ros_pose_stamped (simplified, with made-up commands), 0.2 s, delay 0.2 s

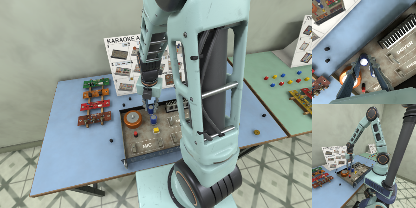R 390 63 60, 0 0 -100, -40 -92 0, 28. Base. Camera -9 120 644, 58 -12 -81, -21 -98 0
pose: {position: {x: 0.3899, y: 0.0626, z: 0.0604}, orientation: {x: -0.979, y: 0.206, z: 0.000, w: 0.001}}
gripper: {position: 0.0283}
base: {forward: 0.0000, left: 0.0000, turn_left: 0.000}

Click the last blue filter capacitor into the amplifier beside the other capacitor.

pose: {position: {x: 0.3899, y: 0.0626, z: 0.0604}, orientation: {x: -0.979, y: 0.205, z: 0.000, w: 0.000}}
gripper: {position: 0.0433}
base: {forward: -0.0001, left: -0.0003, turn_left: 0.000}
